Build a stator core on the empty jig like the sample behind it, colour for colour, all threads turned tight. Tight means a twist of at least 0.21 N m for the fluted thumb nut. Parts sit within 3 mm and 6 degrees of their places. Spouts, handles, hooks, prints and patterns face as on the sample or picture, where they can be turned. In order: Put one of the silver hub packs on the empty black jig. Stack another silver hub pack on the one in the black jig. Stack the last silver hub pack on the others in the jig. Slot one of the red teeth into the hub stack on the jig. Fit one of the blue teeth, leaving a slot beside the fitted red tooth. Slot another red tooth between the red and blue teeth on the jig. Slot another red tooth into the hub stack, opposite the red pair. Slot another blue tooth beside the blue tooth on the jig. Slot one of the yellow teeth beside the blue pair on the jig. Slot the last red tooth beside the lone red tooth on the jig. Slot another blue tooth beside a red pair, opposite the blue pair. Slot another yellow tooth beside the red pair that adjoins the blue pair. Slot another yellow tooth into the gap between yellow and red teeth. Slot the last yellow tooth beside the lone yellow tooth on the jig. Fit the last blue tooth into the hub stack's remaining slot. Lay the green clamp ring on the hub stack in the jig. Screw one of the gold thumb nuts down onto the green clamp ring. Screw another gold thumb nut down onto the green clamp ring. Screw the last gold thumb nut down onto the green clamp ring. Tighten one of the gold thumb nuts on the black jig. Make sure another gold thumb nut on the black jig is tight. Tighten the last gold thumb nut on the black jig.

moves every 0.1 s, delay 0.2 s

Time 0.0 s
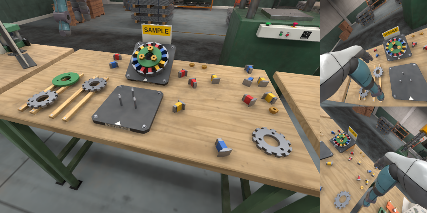C542 R593508330499600501490499600119t521486652i530630654m506630655e665495221 L447523354500600500510500400119t522514652i530370654m506370654e356514276 E494542

hold
R500501500 L500501500
Re501499500 Le499499499
Re502497500 Le499496498
Re502495500 Le498494497
R500501500e503495500 L500501500e498493496
Re504495500 Le498492496
Re504493500 L500501500e497490495
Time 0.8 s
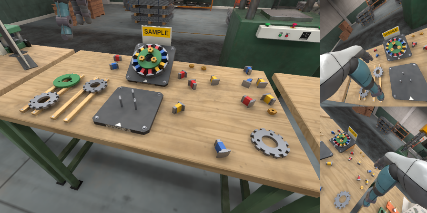C542 R593511331500600501490499600119t521486652i530630654m506630655e666496221 L447526355500600500510500400119t522514652i530370654m506370654e356516277 E494542

R500501500e504493500 Le497489495
Re504493500 Le497488495
Re504493500 Le497489495
Re504493500 Le498489495
Re504494501 Le498489495
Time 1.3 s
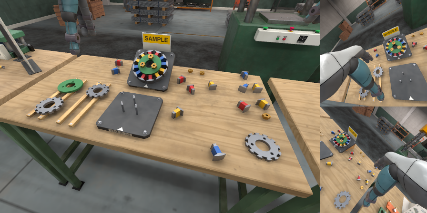C542 R593520333499600501490499600119t521486652i530630654m506630655e668502224 L447535357500600500510500400119t522514652i530370654m506370654e354520276 E494542

Re504495501 Le498488495
Re504495501 Le498488495
R500500499e504495501 L500500500e498488495
Re503494500 L500499500e498488496
Re502495500 Le498491496
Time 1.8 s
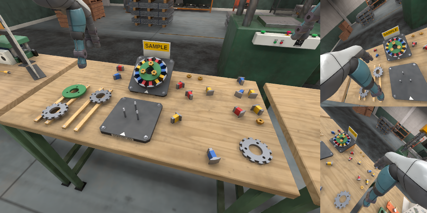C542 R593531335499600501490499600119t521486652i530630654m506630655e669509226 L447545359500600500510500400119t522514652i530370654m506370654e353524277 E494542

R500500500e502497501 Le499494498
R500498500 L500499500
hold
hold
R500499500
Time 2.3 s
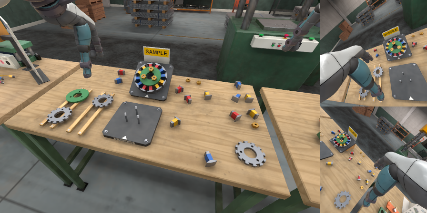C542 R593538337499600501490499600119t521486652i530630654m506630655e670515228 L446553361500600501510501400119t522514652i530370654m506370654e352527277 E494542

hold
hold
hold
B500504495
B500510486
B499517475
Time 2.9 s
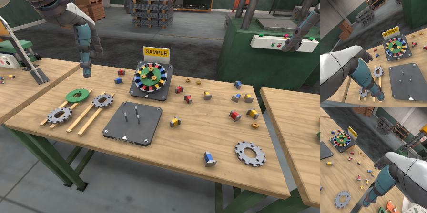C542 R593538337499600501490499600119t521486652i530630654m506630655e670515228 L446553361500600500510500400119t522514652i530370654m506370654e352527277 E494542

B499523466
B499529459
B500533453
B500536449
B500537447
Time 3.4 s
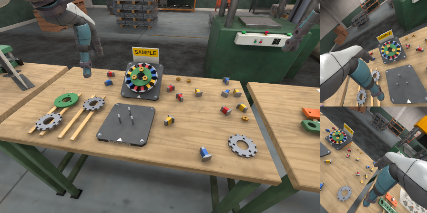C542 R593538337499600501490499600119t521486652i530630654m506630655e671515232 L446553361500600500510500400119t522514652i530370654m506370654e352527275 E494542

B500536448
B499533452
B499530457
B499525464
B500519473
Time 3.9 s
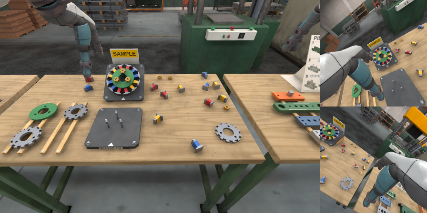C542 R593538337499600501490499600119t521486652i530630654m506630655e672515231 L446553361500600500510500400119t522514652i530370654m506370654e353527275 E494542

B500511483
hold
hold
hold
hold
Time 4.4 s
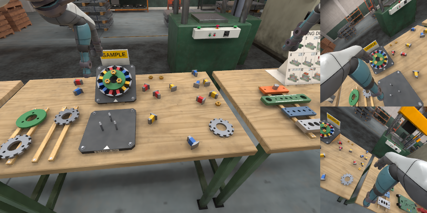C542 R593538337500600501490499600119t521486652i530630654m506630655e671515228 L446553361500600500510500400119t522514652i530370654m506370654e353527277 E494542

hold
hold
hold
hold
hold
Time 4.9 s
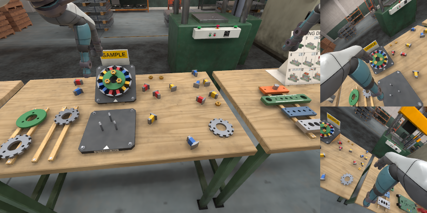C542 R593538337500600501490499600119t521486652i530630654m506630655e671515228 L446553361500600500510500400119t522514652i530370654m506370654e353527277 E494542

E508492
E524475
E539459
E540457
hold
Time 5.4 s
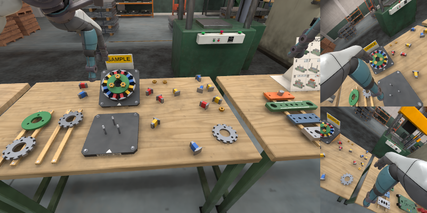C540 R598539332500600501495499600119t521486652i530630654m506630655e670516220 L453554363500600500505500400119t522514652i530370654m506370654e355528283 E497539

hold
hold
hold
hold
hold
hold
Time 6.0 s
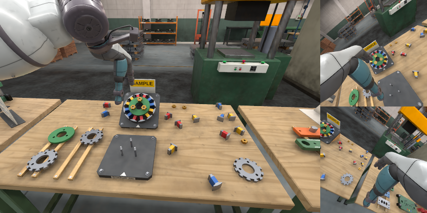C532 R609542319500600501507499600119t521486652i530630654m506630655e668519199 L469557367500600500493500400119t522514652i530370654m506370654e362531300 E504532

hold
R501501500
R501504501
R502507501500500501500
R503510502500500502500e503515502
R504512503500499502500e504519502
R503514504500499502500e504521504
R501517505500499503500e504526507
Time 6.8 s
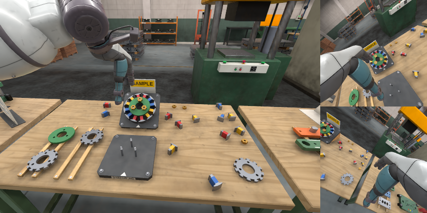C532 R610545319498600501507499600119t521486652i530630654m506630655e669523199 L469557367500600500493500400119t522514652i530370654m506370654e362531300 E504532

R499520506500498503500e503527509
R496522508500497502500e504531511
R493523510500497502500
R488524512499496502500e502535522
R485524514499495502500e501536526
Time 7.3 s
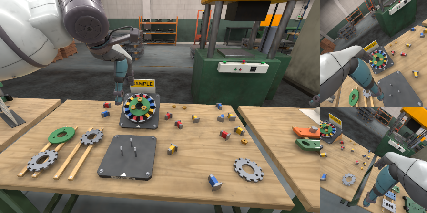C532 R610554322494600501504500600119t521486652i530630654m506630655e671536203 L469557367500600501493501400119t522514652i530370654m506370654e362531300 E504532

R480524515500494502500e498533528
R475523516500493501500e497532531
R471519517501492501500e495529533
R469518517501492500500e493524535
R467516517500492499500e493521536
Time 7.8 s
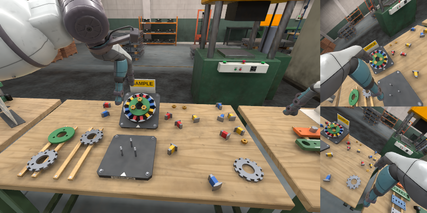C532 R601565329490600499495500600119t521486652i530630654m506630655e670553216 L469556367500600501493501400119t522514652i530370654m506370654e362531300 E504532

R465513516501492498500e491516537
R464512515501491498500e490514536
R465510513501491498500e490511534
R467508512501492498500e490507532
R469506510501493497500e490505530
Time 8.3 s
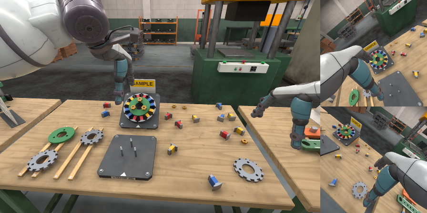C532 R585573338493600499480500598119t521486652i530630654m506630655e666563235 L469557367500600501493501400119t522514652i530370654m506370654e362531300 E504532

R472504508502494497500e491502525
R476503506502494498500e491502522
R480502505501495498500e493501518
R485501504501496499500e493500515
R490501503501498499500e496499509
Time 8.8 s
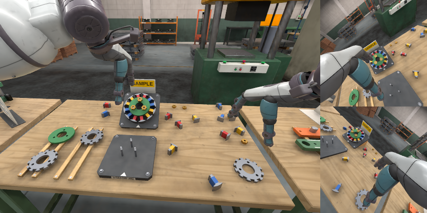C532 R570576343498600500468499595119t521486652i530630654m506630655e661565249 L469557367500600500493500400119t522514652i530370654m506370654e363531300 E504532

R495501501e498500504
Re500499501
R500500500
hold
hold
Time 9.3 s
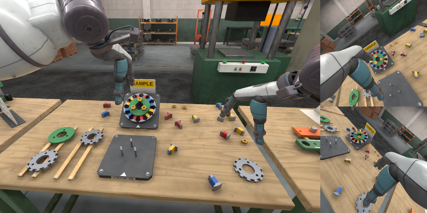C532 R565577344500600501465499594119t521486652i530630654m506630655e660565254 L469557367500600501493501400119t522514652i530370654m506370654e362531300 E504532

hold
Ri498500500m500484500
Ri495500500m500452488
Ri493500499m502432459
Ri494500499m503446442
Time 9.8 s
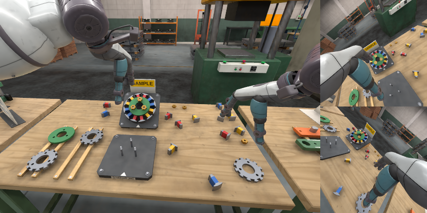C532 R565577344499600501465499594117t521486652i529630654m506620655e660565254 L469556367500600500493500400119t522514652i530370654m506370654e362531300 E504532

Rm503475454
hold
Rm500499494
hold
hold
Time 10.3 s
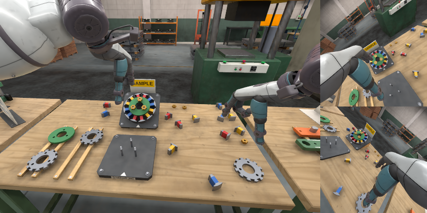C532 R565577344499600501465499594085t521486652i522629653m509555594e660565254 L469556367500600500493500400119t522514652i530370654m506370654e362531300 E504532

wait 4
R501505499500495500500t500502501i500491502 L494507501500503500500
R503511499500489500500t500505501i500487502 L486515503500507500500
R506521498499480500500t500508501i500486501 L472529505500513500500
R507528497499472500500t500511501i500489500 L462539507500517499500
R509534496499467500500t500512501i500490500 L455547508500520499500e464525457
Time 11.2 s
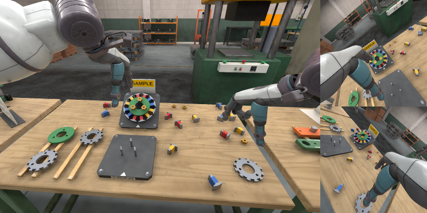C532 R566579344500600501455499589077t522489652i522619654m508555593e660566252 L465560368500600500487500401119t522514652i530370654m506370654e360533297 E504532

R510536497499465500500i500490498 L454549508500522499500e468522457
R510537497499464499500t500505499i500489492 L453549508500522499500e472519458
R510538497499464499500t499506499i501490487 L453550509500522499500e478517464
R510536497499464499500t500509500i503491484 L453550510500522500500
R510538496499464499500t500509498i501497492 L453551509500522500500
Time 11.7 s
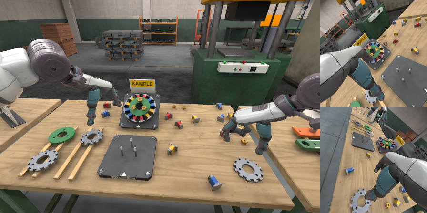C532 R571598342501600500413501549053t522503654i522599649m508555593e662571246 L443585372500600500452500412119t522514652i530370654m506370654e344546279 E504532

R509539497500466499500t501510491i501496494 L454547509500521499500
R507543497499471499500t502511484 L457544508500520499500
R505536498499482499500t502510482 L467534506500515500500
R502526499t500506495i500498499 L479523504500510501500
R501513499t500507501i501492498m500500497 L491510502500505501500
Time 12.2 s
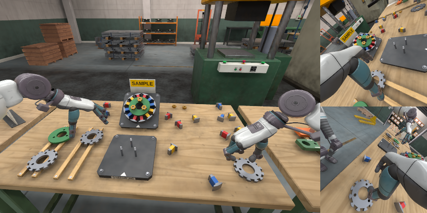C532 R575617340501600501400501495032t523521642i525591635m508555593e657580251 L421608376501600500423501436119t522514652i530370654m506370654e338552267 E504532

Rt501500497i500501500m500499500
Rt501500497i500500501
Rt500498495i499504501m500500501 L500500500500500500500
hold
Ri500502500
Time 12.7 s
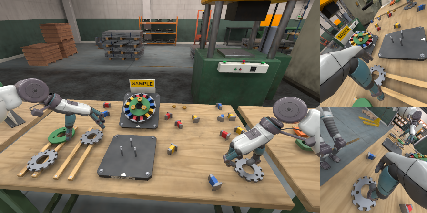C532 R575622340502600501400502492025t524525635i525589635m508554593e656582252 L417612377500600500419500441119t522514652i530370654m506370654e338554267 E504532

hold
hold
R501508501
R502515501e500501498
R501519501
R501516500
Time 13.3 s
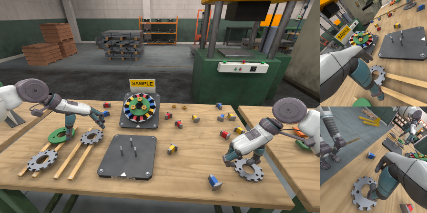C532 R576624341502600500400502492027t524525633i525591635m508554593e656583252 L417612377500600500419500441119t522514652i530370654m506370654e338554267 E504532

R500514499
R501510500
R500506500
R500503500
Rt500501500
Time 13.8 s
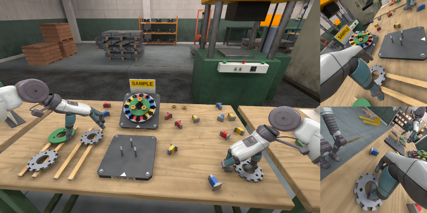C532 R576631341502600500400502492027t524525633i525591635m508554593e656585251 L417612377500600500419500441119t522514652i530370654m506370654e338555267 E504532

hold
Rt501502500i500499501
Rt500505500i500496501
hold
Rt500504500i500496501
Rt500503500i500496500
Ri500496501
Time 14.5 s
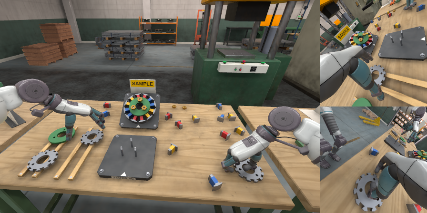C532 R576631341502600501400502492021t524529633i525587635m508554593e656585251 L417612377500600500419500441119t522514652i530370654m506370654e338555267 E504532

Rt500501500i500496501
Rt500497500i500496501
Ri500496501
Ri500496501
Ri500496501
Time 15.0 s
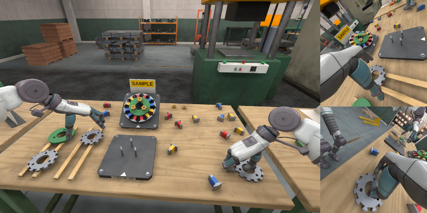C532 R576631341502600501400502492017t524530633i526581635m508554593e656585251 L417612377500600500419500441119t522514652i530370654m506370654e338555267 E504532

Ri500501500
Rt500508498i501494497m500500498
Rt501516495i502487494m500499496
Rt502521492i504481491
Rm500500496
Rt502521491i504479490m500500496
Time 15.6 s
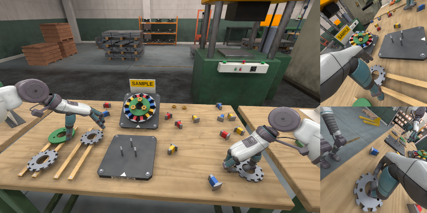C532 R576631341502600500400502492014t524532633i526578634m508554591e656585250 L417612377500600500419500441119t522514652i530370654m506370654e338555267 E504532

Rm500500496
R500502500500500500500m500500496
hold
R500502500m500500496
hold
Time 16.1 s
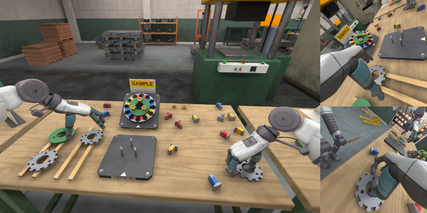C532 R576631341502600501400502493010t524534633i538576635m509554584e656585250 L417612377500600500419500441119t522514652i530370654m506370654e338555267 E504532

Rt503519491i492480489m500501497
hold
Rt504519491i491480488m500502498
hold
R500502500t507519490i491480487
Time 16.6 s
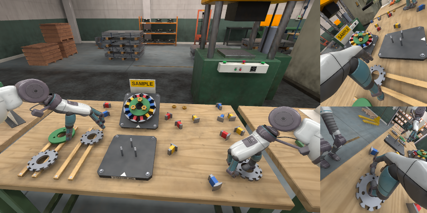C532 R576631341502600501400503493010t524535634i541575635m509555580e656585250 L417612377500600500419500441119t522514652i530370654m506370654e338555267 E504532

R500498500500500499500
R500493500500500497500t508519491i498479488
R499488500500500496500i503480489
R499485500500501495500
R499484500501501494500t502517491i502483491
